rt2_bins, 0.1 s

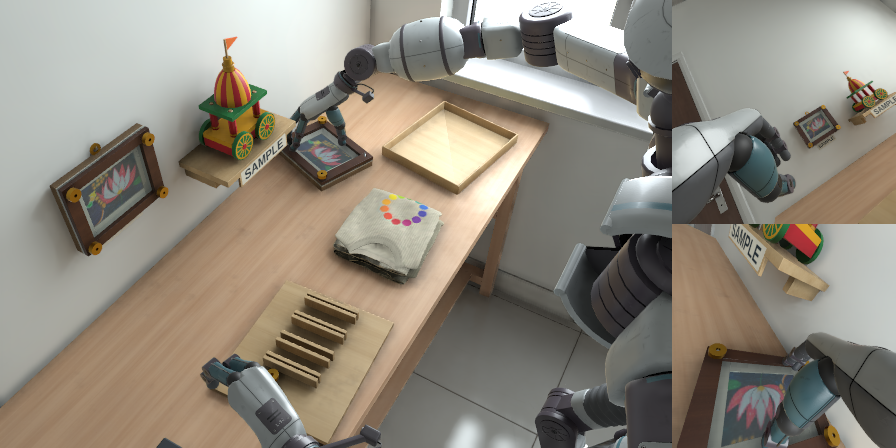R 900 -324 46, 3 2 -100, 78 63 4, 113, tips 22 -7 152, 34 126 155, 9 128 155. L 533 472 248, 75 -15 -64, -63 13 -77, 24, tips 21 -35 153, 30 -80 155, 6 -80 155. Base. Camera 115 820 1112, 38 -60 -71, -85 -53 -1

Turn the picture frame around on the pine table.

0 127 128 128 128 128 123 0 126 129 128 128 129 128 128 128 128 128 128 128 128 128 128 203 128 128 128 128 128 128 128 128 128 128 128 128
